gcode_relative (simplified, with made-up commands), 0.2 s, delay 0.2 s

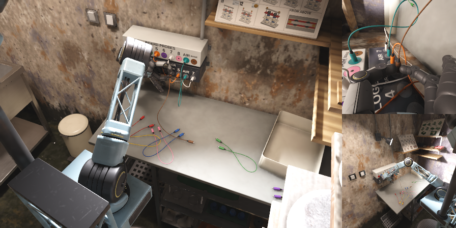R 835 204 240, 37 -84 -39, -11 38 -92, 5, tips 0 -17 159, 30 114 166, 0 11 161, -30 113 167. Base. Camera -249 -486 1239, 59 37 -72, 52 -85 -2

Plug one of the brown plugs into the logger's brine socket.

G91 G1 X-19.9 Y-3.5 Z1.7 A0.0 B0.0 C0.0 S0.0
M100 (thumb) 0.0 2.0 -0.9
M100 (index) 0.0 -3.4 1.9
M100 (middle) 0.0 -2.0 -1.9
M100 (ring) 0.0 -0.6 1.1
